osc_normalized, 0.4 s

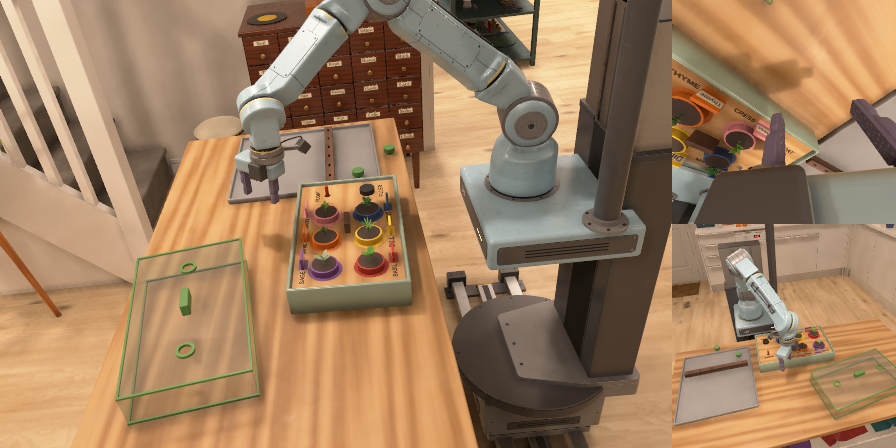R 619 121 113, 6 3 -100, 80 -60 3, 66. Base. Camera 433 1175 760, 5 -82 -57, -99 2 -11

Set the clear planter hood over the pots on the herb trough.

[0.209, 0.041, 0.022, 0.054, -0.037, -0.448, -0.84, 0.000, 0.000, 0.000]
